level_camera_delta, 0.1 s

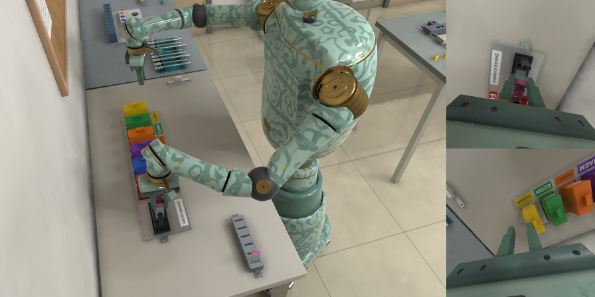R -315 859 1230, 0 100 0, 4 0 -100, 24. L -191 942 690, -9 100 -5, -95 -10 -29, 25. Base. Camera 1039, 0 71 70, 100 0 0

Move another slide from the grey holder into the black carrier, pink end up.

R500500500 L497504499501500495497 B500500500
